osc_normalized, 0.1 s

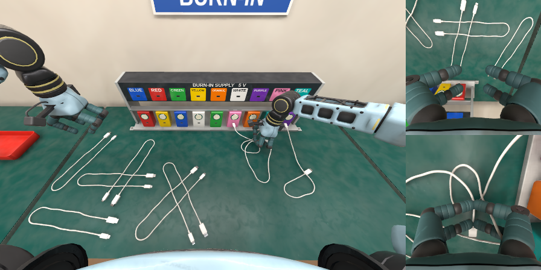R 501 -250 26, 0 12 -99, 100 -4 0, 0, tips 19 -4 110, 19 7 110, -19 7 109, -19 -8 109. L 407 345 213, 0 0 -100, 0 100 0, 33, tips 19 25 110, 19 -25 110, -19 -25 110, -19 25 110. Base. Head 0 50. Camera 130 0 521, 64 0 -77, 0 -100 0

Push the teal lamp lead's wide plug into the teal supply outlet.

[0.000, 0.000, -0.038, 0.000, 0.000, 0.000, 1.00, 0.000, 0.000, 0.000, 0.000, 0.000, 0.000, 0.000, 0.000, 0.000, 0.000, 0.000, 0.000, 0.000, 0.000, 0.000, 0.000, 0.000, 0.000, 0.40, 0.000, 0.000, 0.000, 0.000, 0.000, 0.000, 0.000, 0.000, 0.000, 0.000, 0.000, 0.000, 0.000, 0.000, 0.000, 0.000, 0.000]
